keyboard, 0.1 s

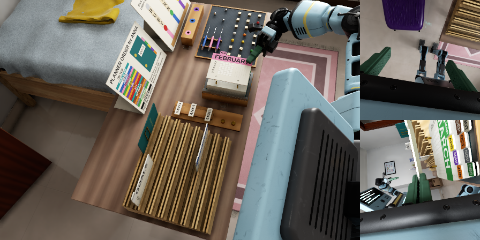R 177 893 669, -64 12 -76, 4 99 13, 2. L -34 648 -66, 0 100 0, 28 0 96, 110. Base. Camera 1036, -8 89 44, 100 9 0

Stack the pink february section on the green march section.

R> x2
